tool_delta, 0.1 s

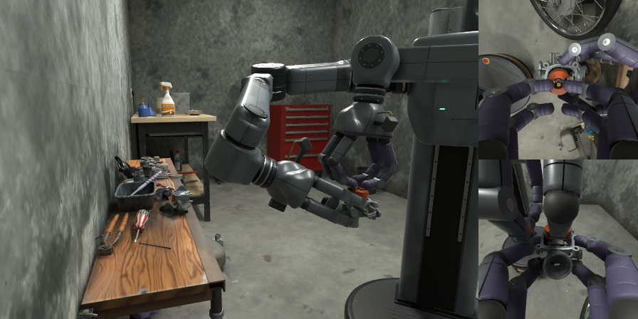R 217 217 615, 89 44 14, 19 -8 -98, 53, tips 22 -36 176, 22 36 175, -22 11 174, -22 -16 174. L 240 181 643, -12 99 -3, -98 -12 -15, 12, tips 22 16 156, 22 -16 156, -22 -15 156, -22 15 156. Camera 337, 0 18 98, 100 0 0

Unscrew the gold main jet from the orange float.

R501500500500500500485t499525492i502468488m502487495r501508498 L501492500500500541501t500500500i500499500m500500499r500500500
